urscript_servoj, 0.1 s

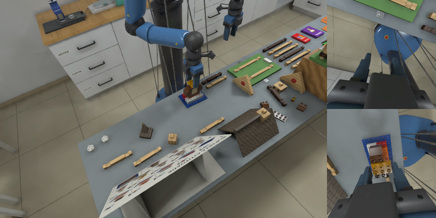R joints -16 -27 125 0 -98 117, 262 -165 115, 0 -1 -100, -98 19 0, 50. L joints -2 -46 139 0 -94 2, 165 213 151, 0 0 -100, 0 -100 0, 50. Torso joints 747. Base. Camera 713 -609 750, -52 30 -80, 61 79 -11
servoj([-0.2796, -0.4681, 2.1786, -0.0064, -1.7107, 2.0395]) # right
rq_move(120) # right
servoj([-0.0282, -0.7981, 2.4319, 0.0012, -1.6349, 0.0299]) # left
rq_move(120) # left
set_torso([0.747])
set_base([0.000, 0.000, 0.0000])

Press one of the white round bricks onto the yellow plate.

servoj([-0.2259, -0.4687, 2.2252, -0.0066, -1.7566, 1.9858]) # right
servoj([-0.0274, -0.7983, 2.4315, 0.0012, -1.6341, 0.0291]) # left
set_base([0.000, 0.000, -0.0003])
